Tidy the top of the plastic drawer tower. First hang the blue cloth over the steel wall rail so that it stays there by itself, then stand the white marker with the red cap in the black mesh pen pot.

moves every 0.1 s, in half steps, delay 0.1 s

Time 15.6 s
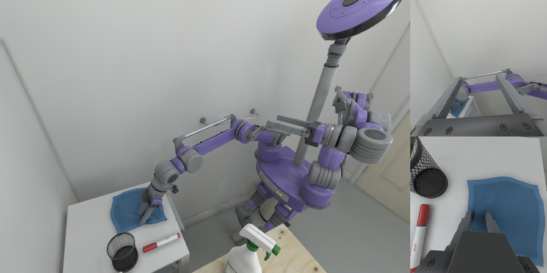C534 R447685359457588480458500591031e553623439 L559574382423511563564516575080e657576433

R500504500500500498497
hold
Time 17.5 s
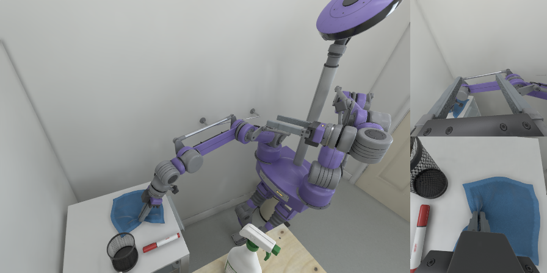C534 R447684360457588481458500591004e553622440 L559574382423511563564516575080e657576433

R505452522502500498500
R509428533
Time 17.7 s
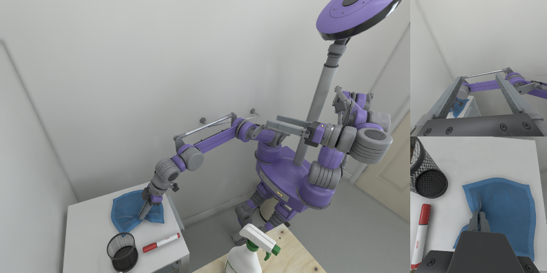C534 R448681361457588481458500591004e553621440 L559574382423511563564516575080e657576433

R514414540504500499500
R515406542
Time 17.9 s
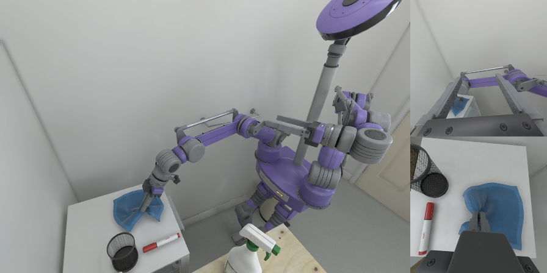C534 R449670366458589482458498591004e555614444 L559574382423511563564516575080e657576433

R515404544504500499500
R514406546504500499500
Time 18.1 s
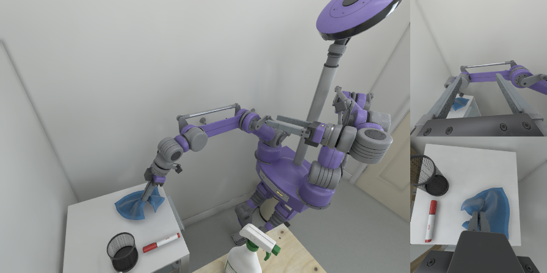C534 R451659371458589483458497591004e557609446 L559574382423511563564516575080e657576433

R520410549506500499500
R526414557506500499500
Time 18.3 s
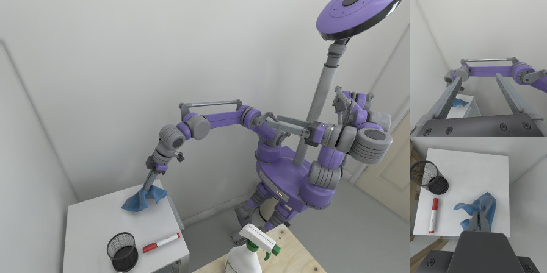C534 R452652375459590484458496591004e558607447 L559574382423511563564516575080e657576433

R535422563506502499500
R542430569508502500500
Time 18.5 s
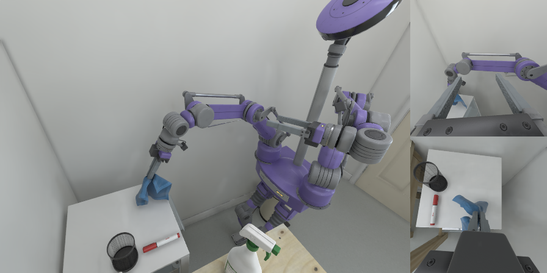C534 R456640383459590487458494591004e563599453 L559574382423511563564516575080e657576433

R547440574511500498500
R550448577511500498500
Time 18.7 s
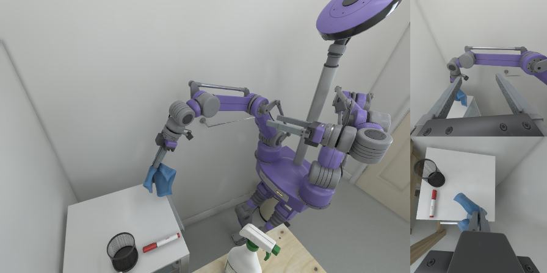C534 R462634391459591490458491590004e569592458 L559574382423511563564516575080e657576433

R556454580511502498500
R557458583511502498500
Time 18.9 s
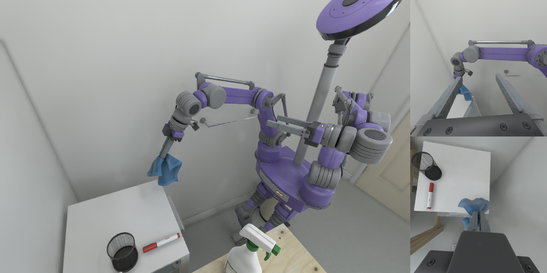C534 R468628400460591494459488590004e575586464 L559574382423511563564516575080e657576433

R557460583511500496500
R558460581511500496500
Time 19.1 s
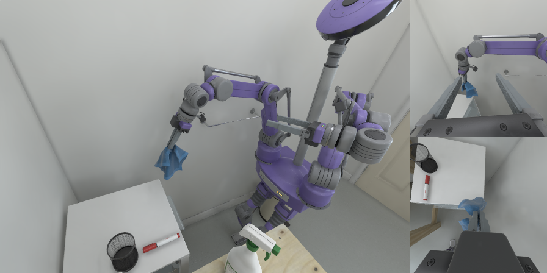C534 R474624409461592497459485590004e582581469 L559574382423511563564516575080e657576433

R560460581513502499500
R559460583513502499500
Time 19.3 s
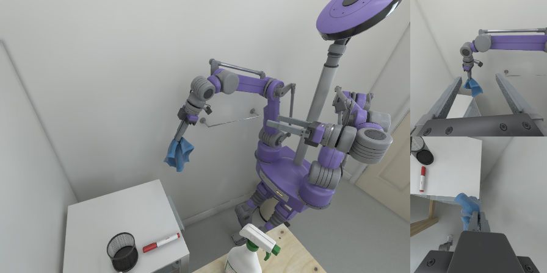C534 R481620418461592501459482589004e589578475 L559574382423511563564516575080e657576433

R557458583511500498500
R557460583511500496500
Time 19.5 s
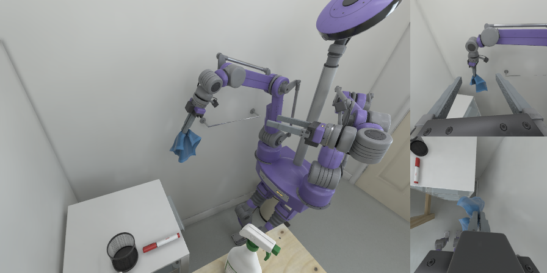C534 R487615427462592504459479589004e595576479 L559574382423511563564516575080e657576433

R557460583513502497500
R558460581513502499500
